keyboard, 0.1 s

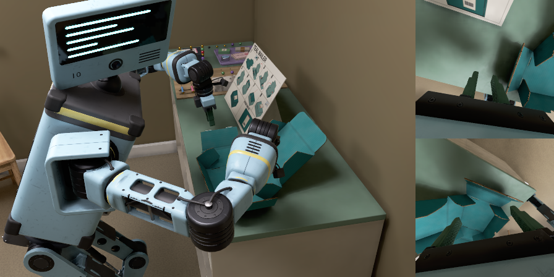R 98 768 989, -9 95 30, -68 16 -72, 110. L -25 800 1418, 13 99 3, 24 0 -97, 30. Base. Camera 918, -2 53 85, 100 5 0

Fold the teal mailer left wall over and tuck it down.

R> a1 f2 w4 k1 e4 j1
